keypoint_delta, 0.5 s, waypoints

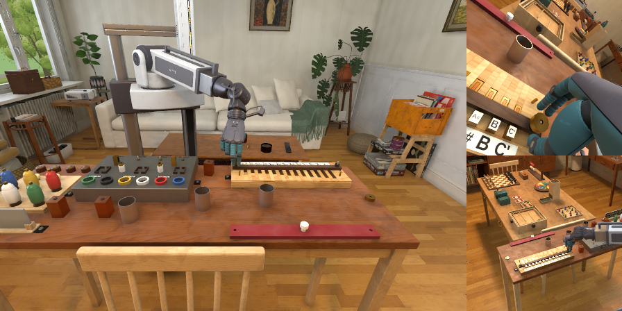R 20 357 708, -1 100 0, -16 -1 -99, 36, tips 15 22 122, 24 73 123, 7 73 123, -9 31 78, -18 33 70. Base. Camera 426, 1 44 90, 100 -2 0

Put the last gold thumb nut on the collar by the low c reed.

R501460500498499496500500505t500500500i500500500m500501500r500500499l500500500 B500500500
